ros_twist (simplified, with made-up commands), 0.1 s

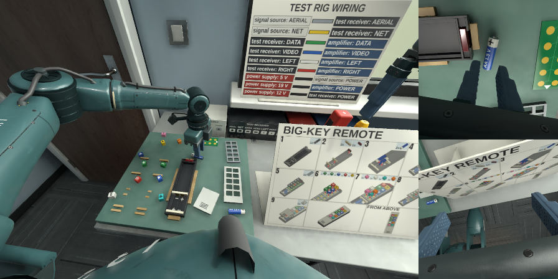R 379 -307 346, 1 1 -100, 0 -100 -1, 110. L 495 93 72, 0 0 -100, 96 -28 -1, 23. Base. Camera 112 10 496, 72 9 -68, 12 -99 0

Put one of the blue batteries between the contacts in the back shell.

right_twist: {linear: {x: 0.000, y: 0.000, z: 0.000}, angular: {x: 0.00, y: 0.00, z: 0.00}}
right_gripper: {position: 0.110}
left_twist: {linear: {x: 0.000, y: 0.000, z: 0.000}, angular: {x: 0.00, y: 0.03, z: 0.04}}
left_gripper: {position: 0.023}
cmd_vel: {linear: {x: 0.000, y: 0.000}, angular: {z: 0.00}}
